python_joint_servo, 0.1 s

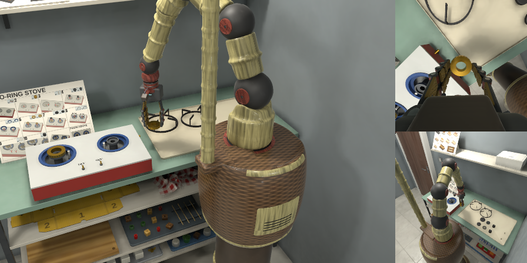R joints -23 22 35 96 -1 27 60, 510 207 149, 0 -1 -100, -58 -82 1, 58. Torso joints 408. Base. Camera -943 639 1079, 76 -34 -55, -40 -92 1
arm.servo_j([-0.410, 0.390, 0.619, 1.668, -0.019, 0.466, 1.044])
arm.gripper.move(0.058)
torso.move(0.408)
base.move(0.000, 0.000, 0.000)

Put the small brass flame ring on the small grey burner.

arm.servo_j([-0.502, 0.426, 0.589, 1.609, 0.000, 0.518, 1.119])
arm.gripper.move(0.046)
